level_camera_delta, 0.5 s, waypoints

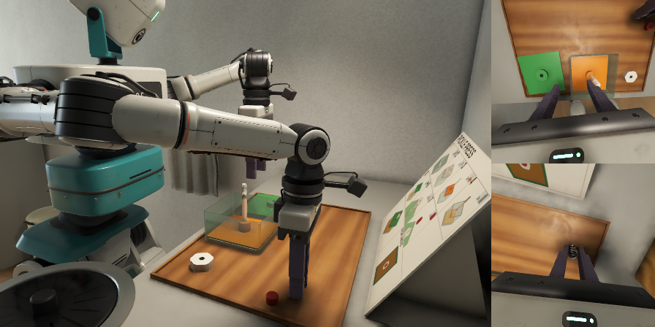R 94 360 491, 0 100 0, -37 0 -93, 24. L 28 228 785, 0 100 -1, -36 -1 -93, 68. Base. Camera 390, 0 26 97, 100 0 0

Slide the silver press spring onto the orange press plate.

R501500500500500500476 L547561585500497500500 B500500500
